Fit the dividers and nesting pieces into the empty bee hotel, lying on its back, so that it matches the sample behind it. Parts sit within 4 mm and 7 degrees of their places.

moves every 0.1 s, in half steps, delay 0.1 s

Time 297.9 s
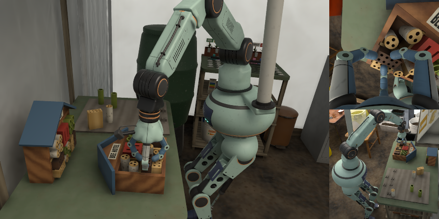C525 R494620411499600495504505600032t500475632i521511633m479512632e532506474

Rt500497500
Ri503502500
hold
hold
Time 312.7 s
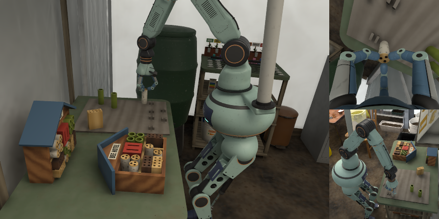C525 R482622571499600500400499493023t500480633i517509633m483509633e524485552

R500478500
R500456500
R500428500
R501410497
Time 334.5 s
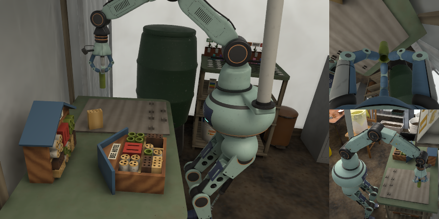C525 R432595552499600500469500595022t500480632i517509633m484509632e510498543

R557494406500480500500
R557500406500480500500
R560500406499478498500
R558500407499476498500
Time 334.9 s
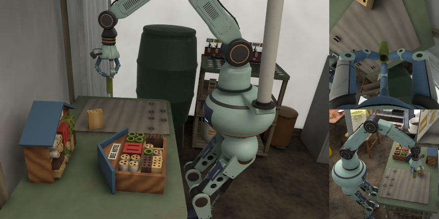C525 R445594531499600501455499589022t500480632i517509633m484509632e519487534

R557500406499474498500
R557500406499474498500
R558500407500474500500
R560500406499474498500
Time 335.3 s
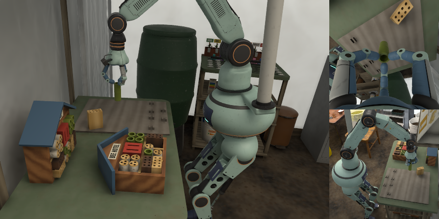C525 R457594511499600501439499579022t500480632i517509633m484509632e526482526

R559500405497474499500
R559500405497474499500
R558500407499474498500
R556500408500474500500
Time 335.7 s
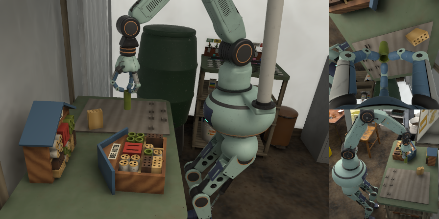C525 R470594490499600500424499565022t500480632i517509633m484509632e532478519

R556500408500474500500
R559500405499474498500
R558500407499476498500
R556500408497478499500
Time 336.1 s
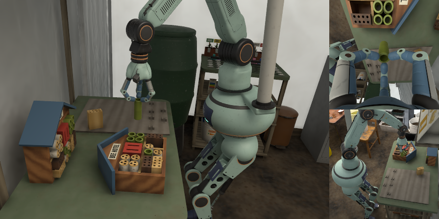C525 R483594469499600501413499549022t500480632i517509633m484509632e537478511

R556500408497480499500
R556502408499482498500
R556504408500482500500
R550508418500484500500
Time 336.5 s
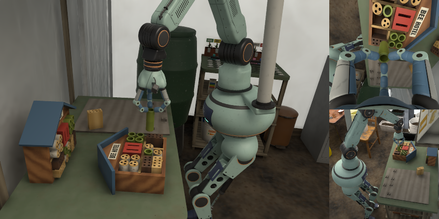C525 R495595449499600500407499536022t500480632i517509633m484509632e540479502

R542514433499490498500
R527518457497496499500
R513522478497498499500
R505514493
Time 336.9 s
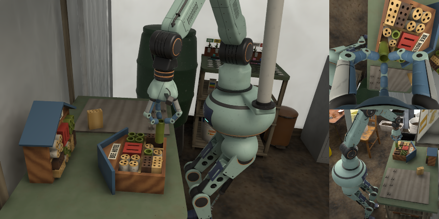C525 R503598436499600500404499530022t500480632i517509633m484509632e542482494

hold
R500500500
hold
R498502501
R498508501498500501500
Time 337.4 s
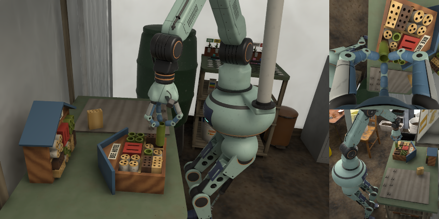C525 R504599436500600499404500529022t500480632i517509633m484509632e542483493

R498518501496500502500
R495528498
R493534495
R493528495
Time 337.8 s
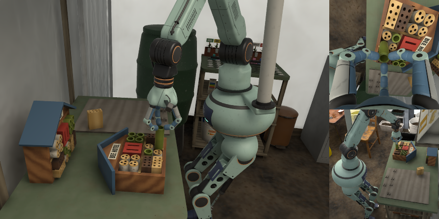C525 R503604436499600498404499529022t500480632i517509633m484509632e540484492

R497516499
R500512500
R502512499
R500508500
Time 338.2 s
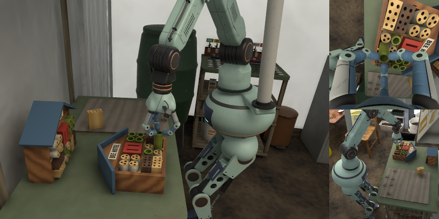C525 R502608435499600498404500529022t500480632i517509633m484509632e539486490

R500502500i491497494m505495496
hold
hold
R500518500
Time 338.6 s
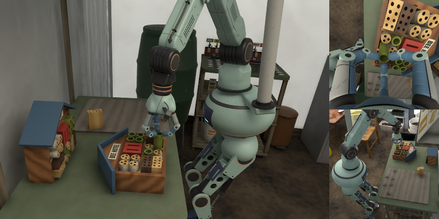C525 R502608435499600498404499529023t500480632i516510632m484509632e538487489

R501536502
R501546502
R503548501
R503540501
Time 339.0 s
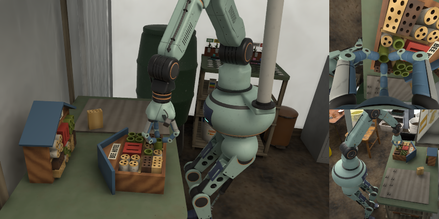C525 R502616435499600498404500529023t500480632i516510632m483509632e536490487

R501526502t500504498i494497497m505497497
R501514502t500501499i498499499m502499499
Rt500499500i501501500m499501500
Rt500496500i503502500m497502500
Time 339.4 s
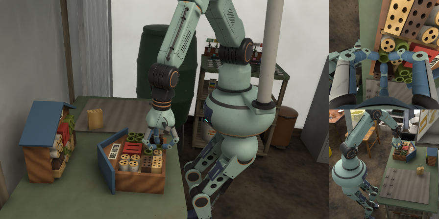C525 R503621436499600498404499529023t500480632i516510632m484509632e535493485

Rt500496500m496502500
Ri503502500
Ri502501500m498501500
Rm499501500
hold
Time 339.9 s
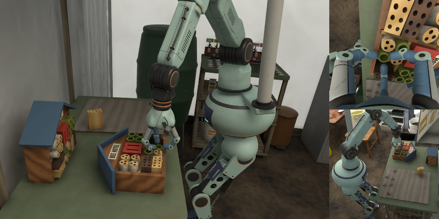C525 R503621436499600498404499529031t500475632i520512632m480511632e535493485

hold
Rt500501500
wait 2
R495478503500498500500t500493500i506503500m494503500
R488458511500494500500t500493500
R467456532500488500500m495503500
R444466553500482500500
